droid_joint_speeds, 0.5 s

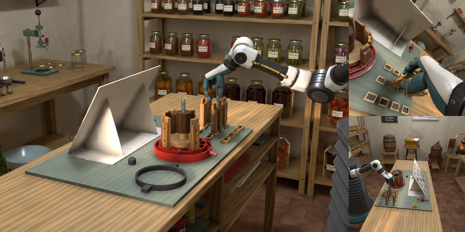R joints 25 47 89 34 -79 20, 513 -542 171, 0 0 -100, 93 -38 0, 16, tips 15 31 124, 23 62 125, 7 62 125, -10 41 66, -22 39 60. Torso joints 415. Base. Camera 473 1258 639, 10 -95 -29, -99 -11 0

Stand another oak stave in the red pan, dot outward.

[-0.01, 0.03, -0.05, 0.05, 0.05, -0.08, 0.84, 0.000, 0.000, 0.000, 0.000, 0.000, 0.000, 0.000, 0.000, 0.000, 0.000, 0.000, 0.000, 0.000, 0.000, 0.000, 0.000, 0.000, 0.000, 0.000]
